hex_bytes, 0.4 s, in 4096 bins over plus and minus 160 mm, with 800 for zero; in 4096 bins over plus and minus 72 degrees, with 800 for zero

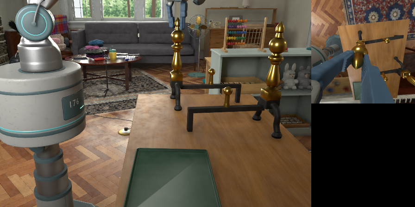R 105 93 1219, 0 100 0, 93 0 -38, 25. Base. Camera 439, 0 34 94, 100 0 0

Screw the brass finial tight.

7937E1803804808C17FFF800800800
